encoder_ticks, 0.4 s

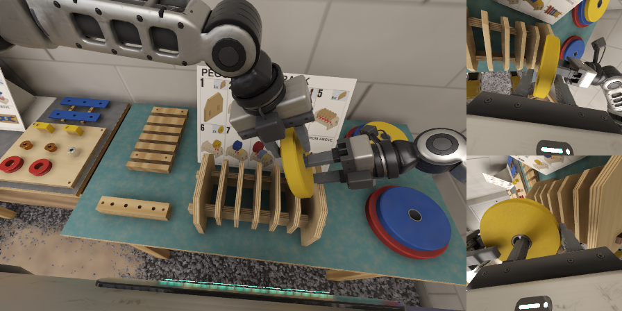R joints 40 73 -69 120 125 -39 14, 332 -129 215, 4 86 -50, -3 -50 -86, 59. L joints 95 21 -96 114 92 -54 91, 334 -82 295, -3 -50 -87, -3 -87 50, 43. Torso joints 470. Base. Head 4 56. Camera 111 5 590, 56 4 -83, 7 -100 0
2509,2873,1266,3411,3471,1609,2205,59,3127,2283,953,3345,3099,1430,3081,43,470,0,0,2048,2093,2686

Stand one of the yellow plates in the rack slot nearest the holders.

2505,2875,1270,3411,3482,1609,2196,48,3128,2283,954,3346,3101,1429,3082,0,470,0,0,2048,2093,2685
